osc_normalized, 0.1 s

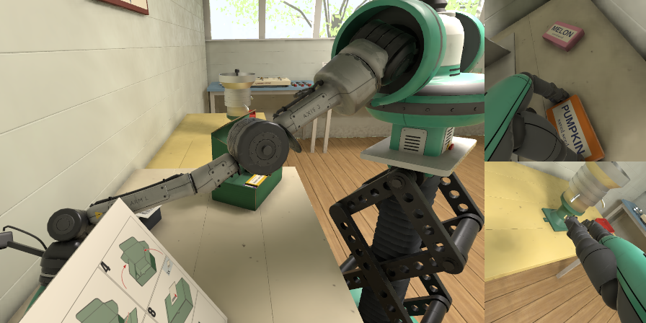R 445 -212 214, 20 -1 -98, 98 -4 20, 29, tips 55 104 74, 27 143 97, 4 153 102, -18 145 98, -40 123 85. L 195 849 16, 11 13 -99, 78 -62 0, 91, tips 15 7 124, 23 -96 127, 6 -102 125, -10 -41 66, -21 -39 59. Base. Camera -207 792 470, 68 -62 -40, -68 -74 -1

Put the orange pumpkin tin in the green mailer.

[0.000, 0.000, 0.000, 0.000, 0.000, 0.000, 0.40, 0.000, 0.000, 0.000, 0.000, 0.000, 0.000, 0.000, 0.000, 0.000, 0.000, 0.000, 0.000, 0.000, 0.000, 0.000, 0.000, 0.000, 0.000, 0.000, 0.000, 0.000, -0.81, 0.000, 0.018, -0.003, 0.000, 0.000, 0.000, 0.000, 0.000, 0.000, 0.000, 0.000, 0.000, 0.000, 0.000, 0.000, 0.000, 0.000, 0.000]
